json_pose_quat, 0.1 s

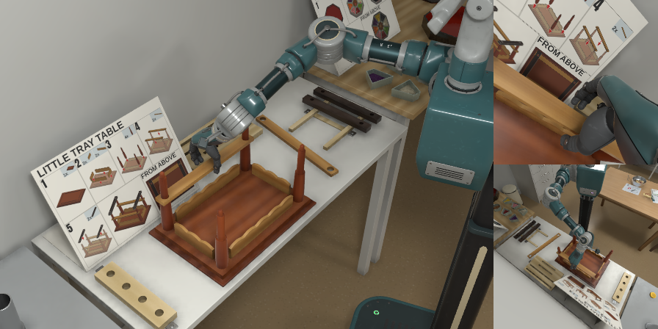R 652 77 145, -4 1 -100, 94 -33 -4, 51, tips 13 12 124, 21 78 126, 5 77 126, -10 40 66, -21 39 60. Base. Camera 83 1264 1308, 27 -70 -66, -93 -36 1
{"arm": {"position": [0.652, 0.077, 0.145], "rotation": [0.016, -0.816, -0.578, 0.015], "gripper": 0.051, "thumb": [0.013, 0.012, 0.124], "index": [0.021, 0.078, 0.126], "middle": [0.005, 0.077, 0.126], "ring": [-0.010, 0.040, 0.066], "little": [-0.021, 0.039, 0.060]}, "base": [0.000, 0.000, 0.000]}

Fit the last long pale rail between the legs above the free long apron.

{"arm": {"gripper": 0.050, "thumb": [0.013, 0.014, 0.124], "index": [0.021, 0.079, 0.126], "middle": [0.004, 0.079, 0.125]}}
